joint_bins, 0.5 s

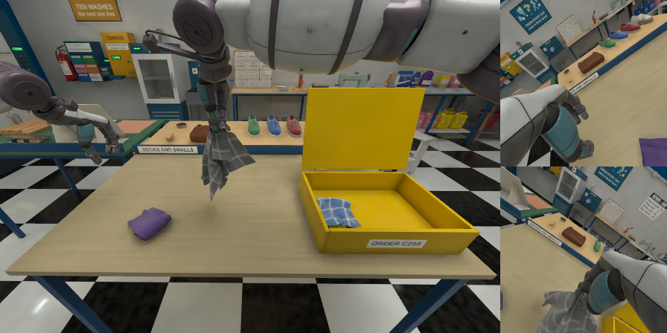R joints 145 21 -91 98 76 -86 77, 750 91 346, 0 -1 -100, 100 1 0, 0, tips 21 47 154, 34 61 155, 7 61 155. L joints 146 70 -108 96 -97 61 -154, 795 474 233, 0 1 -100, -100 4 0, 46, tips 21 -25 153, 34 -91 155, 9 -91 154. Torso joints 367. Base. Head 0 32. Camera 246 0 520, 85 0 -52, 0 -100 0

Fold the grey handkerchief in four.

114 102 118 111 114 138 141 0 128 128 128 128 128 128 128 128 128 123 123 125 143 119 122 146 98 128 128 128 128 128 128 128 128 128 129 128 128 128 128 128
